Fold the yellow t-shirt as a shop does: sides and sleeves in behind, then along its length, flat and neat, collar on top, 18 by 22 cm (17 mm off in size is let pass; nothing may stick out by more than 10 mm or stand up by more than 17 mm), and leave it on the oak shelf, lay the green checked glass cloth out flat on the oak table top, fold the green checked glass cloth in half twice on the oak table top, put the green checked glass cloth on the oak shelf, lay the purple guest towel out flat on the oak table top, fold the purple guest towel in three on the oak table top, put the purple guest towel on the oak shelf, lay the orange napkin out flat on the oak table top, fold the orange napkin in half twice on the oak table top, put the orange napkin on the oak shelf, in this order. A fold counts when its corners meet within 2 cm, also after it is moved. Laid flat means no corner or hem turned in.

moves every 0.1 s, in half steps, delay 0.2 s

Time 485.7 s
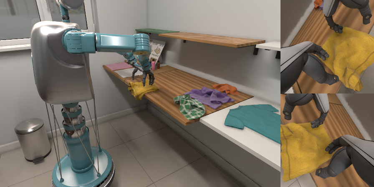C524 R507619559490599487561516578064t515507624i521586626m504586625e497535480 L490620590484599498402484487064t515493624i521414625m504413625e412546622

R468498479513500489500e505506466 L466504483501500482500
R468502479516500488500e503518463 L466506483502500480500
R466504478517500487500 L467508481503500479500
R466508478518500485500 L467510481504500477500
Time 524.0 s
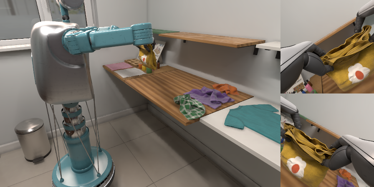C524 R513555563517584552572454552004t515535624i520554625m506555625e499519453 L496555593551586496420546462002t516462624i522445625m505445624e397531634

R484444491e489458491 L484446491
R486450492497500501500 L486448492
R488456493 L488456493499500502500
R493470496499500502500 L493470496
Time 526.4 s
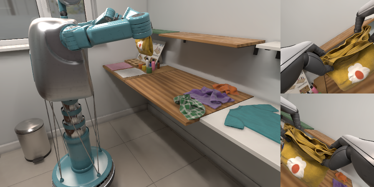C524 R507529560515585550573456553004t515535624i520554625m506555624e497511452 L490529589549587495418543462002t516462624i522445625m505445624e398522632

R502456501e495492509 L502458501e503484486
R500456500e494490510 L502456501e503482486
R500458500e494492510 L500458500e504484484
R502460501e493496512 L500460500e504488484
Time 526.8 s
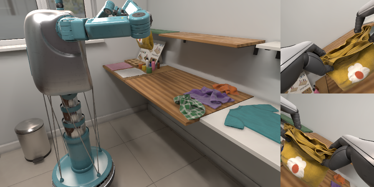C524 R507518560515585550573456553004t515535624i520554625m506555624e496510454 L490518589549587495418543462002t516462624i522445625m505445624e399519629

R502466501e492500514 L502466501e505492482
R502478501e490508513 L502478501e504500481
Re492520514 L502490501e505512482
Le506514490
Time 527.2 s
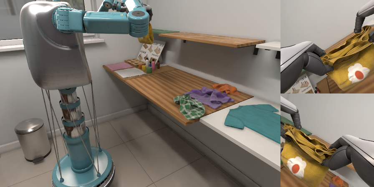C524 R507510560515585550573456553004t515535624i520554625m506555624e495509457 L490509589549587495418543462002t516462624i522445625m505445624e400516625

hold
hold
hold
hold
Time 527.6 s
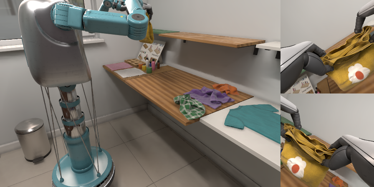C524 R508509560515585550573456553004t515535624i520554625m506555624e494512458 L491509590549587495418543462002t516462624i522445625m505445624e401519623

hold
hold
hold
hold
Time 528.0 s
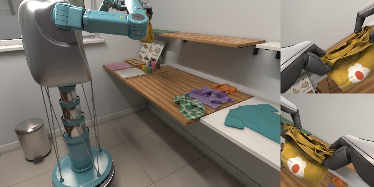C524 R507509560515585550573456553004t515535624i520554625m506555624e494512458 L491508590549587495418543462002t516462624i522445625m505445624e401518623

B502501500
B507503500
B516507500
L502502504 B527512500
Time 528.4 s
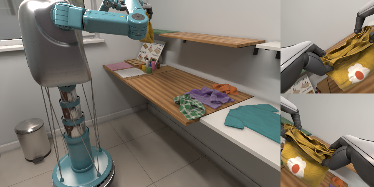C524 R508508561515585550573456553004t515535624i520554625m506555624e494512459 L491508590549587495419544462002t516462624i522445625m505445624e401518623

B536517500
B544521500
B550523499
B555525499
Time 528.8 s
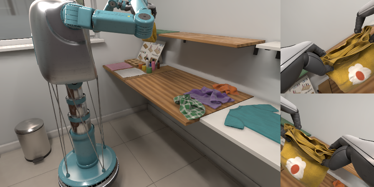C524 R516508572515585550573456553004t515535624i520554625m506555624e501512468 L499508601549587495419544462002t516462624i522445625m505445624e408518633

B557527500
B558528500
B558527499
B555525499
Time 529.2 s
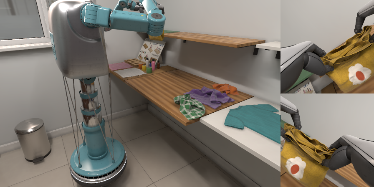C524 R532509595515585550573456553004t515535624i520554625m506555624e516512490 L515508624549587495418543462002t516462624i522445625m505445624e424518654

B550523500
B544521500
B537517500
B529513500
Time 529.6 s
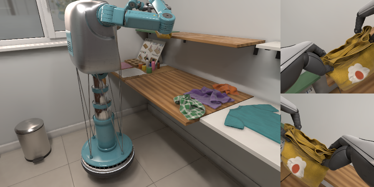C524 R547509616515585550573456553004t515535624i520554625m506555624e531512511 L531508645549587495418543462002t516462624i522445625m505445624e440518676

B519509500
B509504500
hold
hold
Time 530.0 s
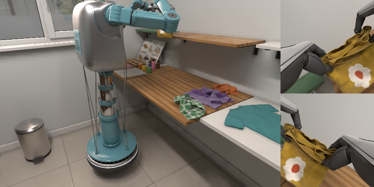C524 R555509627515585550573456553004t515535624i520554625m506555624e540512524 L538509656549587495418543462002t516462624i522445625m505445624e448518688

hold
hold
hold
hold
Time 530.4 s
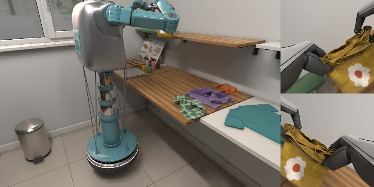C524 R554508626515585550573456552004t515535624i520554625m506555624e540512524 L538508655549587495418543462002t516462624i522445625m505445624e448518689

hold
hold
hold
hold
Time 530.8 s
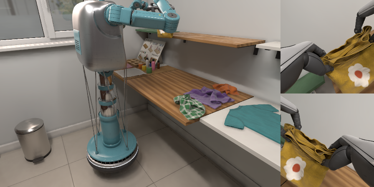C524 R554508626515585550573456552004t515535624i520554625m506555624e540512524 L538508655549587495418543462002t516462624i522445625m505445624e449518689

E500496
E500476
E500448
E500423
E500416
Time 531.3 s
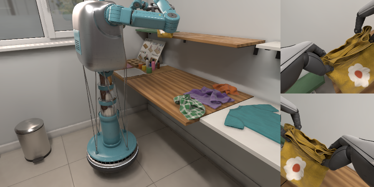C524 R554508626515585550573456552004t515535624i520554625m506555624e540512524 L538508655549587495418543462002t516462624i522445625m505445624e449518689

E500431
hold
hold
hold
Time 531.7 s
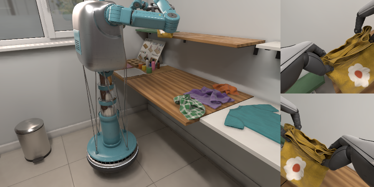C524 R554508626515585550573456552004t515535624i520554625m506555624e540512524 L538508655549587495418543462002t516462624i522445625m505445624e449518689

hold
hold
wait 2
B503500500
B515501500
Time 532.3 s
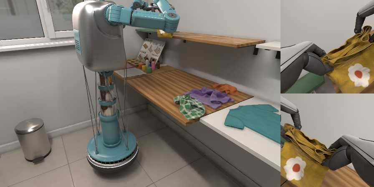C524 R554508626515585550573456552004t515535624i520554625m506555624e540512524 L538508655549587495418543462002t516462624i522445625m505445624e449518689

B528502500
B533502501
B527502501
hold
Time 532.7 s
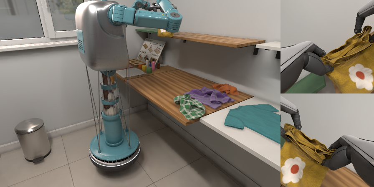C524 R561508630515585550573456552004t515535624i520554625m506555625e545512527 L544508659549587495419544462002t516462624i522445625m505445624e454518692

hold
hold
hold
hold
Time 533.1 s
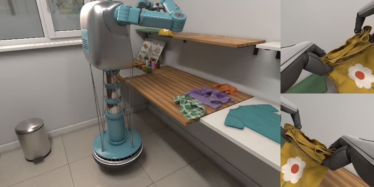C524 R565508633515585550573456553004t515535624i520554625m506555624e551512531 L548508662549587495418544462002t516462624i522445625m505445624e459518696

hold
hold
hold
hold
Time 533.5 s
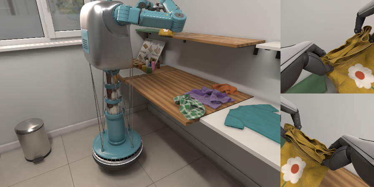C524 R565508633515585550573456553004t515535624i520554625m506555624e551512531 L548508663549587495418543462002t516462624i522445625m505445624e459518696

hold
hold
hold
R502502501 L502502501
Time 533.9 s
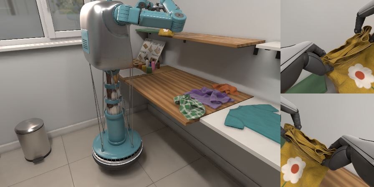C524 R565508633515585550573456553004t515535624i520554625m506555624e551512531 L549508663549587495418543462002t516462624i522445625m505445624e459518696

R503506502 L503506502
R507512504 L507512504
R510516506499500502500 L510518506499500502500
R516522509 L516522509
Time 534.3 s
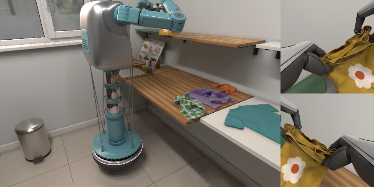C524 R566509634515585550573456553004t515535624i520554625m506555624e551512531 L549509663549587495418543462002t516462624i522445625m505445624e459519696

R517524510499500502500 L517524510499500502500
R518526508499500502500 L517526510
R518524508 L517526510499500502500
R522524510499500502500 L519522511
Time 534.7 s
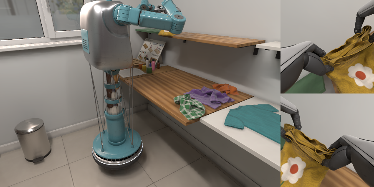C524 R569514635514586550573457553004t515535624i520554625m506555624e551514532 L552514665548588494418542461002t516462624i522445625m505445624e459521695

R523520513 L523520513499500502500
R523520513499500502500 L523520513
R523518513499500502500 L523518513499500502500
R524518514499500502500 L524516514
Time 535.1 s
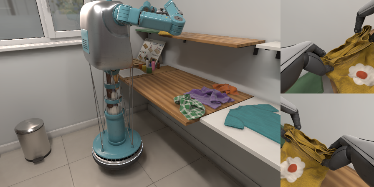C524 R573519638513586549574458553004t515535624i520554625m506555624e550516533 L557519667546588494417541461002t516462624i522445625m505445624e459523694

R524518514499500502500 L524518514499500502500
R524518514499500502500 L524518514
R524516514499500502500 L524518514499500502500
R524516514499500502500 L524516514
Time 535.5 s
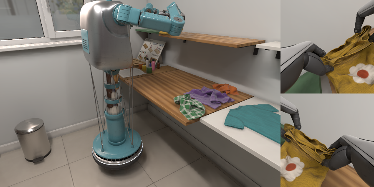C524 R578523641512587549574460554004t515535624i520554625m506555624e550518535 L562523670545589493417539461002t516462624i522445625m505445624e461524693

R526516515 L526514515499500502500
R526512515499500502500 L526512515
R527510513 L526512515499500502500
R526510515499500502500 L528510516
